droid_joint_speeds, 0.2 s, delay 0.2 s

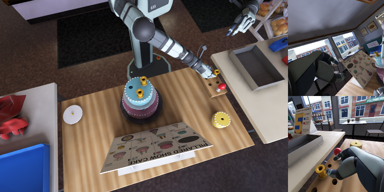R joints 101 8 45 90 1 32 14, 586 89 116, 15 78 -60, 98 -21 -3, 20, tips 13 17 104, 13 62 105, 5 36 63, -8 34 56. L joints 134 45 26 102 -34 -16 -45, 549 95 362, 13 -75 -64, -60 46 -66, 21, tips 13 -16 104, 13 -62 105, 5 -37 62, -8 -34 55. Torso joints 686. Base. Camera 775 -457 799, -37 17 -91, 52 85 -5

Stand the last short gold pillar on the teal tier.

[-0.02, -0.04, 0.00, -0.04, 0.04, 0.00, 0.00, 0.76, 0.000, 0.000, 0.000, 0.000, 0.000, 0.000, 0.000, 0.000, 0.000, 0.000, 0.000, 0.000, 0.00, 0.00, 0.00, -0.01, 0.00, 0.00, 0.00, 0.74, 0.000, 0.000, 0.000, 0.000, 0.000, 0.000, 0.000, 0.000, 0.000, 0.000, 0.000, 0.000, 0.000, 0.000, 0.000, 0.00]
